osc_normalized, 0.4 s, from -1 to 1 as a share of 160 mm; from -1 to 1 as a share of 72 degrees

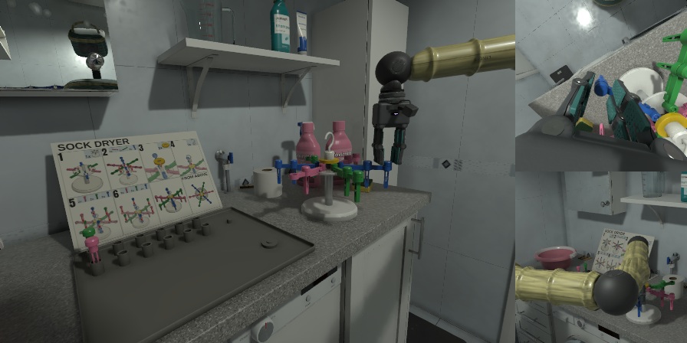R 585 -516 174, 1 1 -100, 78 62 1, 32. Base. Camera 326 224 307, 71 -67 -22, -69 -72 -5

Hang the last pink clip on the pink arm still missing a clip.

[0.111, 0.237, 0.166, -0.008, -0.001, 0.013, 0.42, 0.000, 0.000, 0.000]
